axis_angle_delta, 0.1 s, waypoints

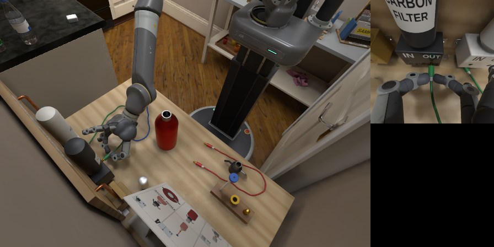R 733 -187 64, 70 -3 -71, -4 -100 0, 6, tips 0 -17 160, 30 126 155, 0 12 162, -30 95 176. Camera 816 195 792, -46 -29 -84, -63 77 8

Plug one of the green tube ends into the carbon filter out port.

position: 0.7 -0.2 0.0; rotation: -0.77 -0.58 0.28 0.6; gripper: 0.0; thumb: 0.0 2.3 -1.7; index: 0.0 -0.1 0.1; middle: 0.0 -3.4 -2.7; ring: 0.0 0.0 0.0
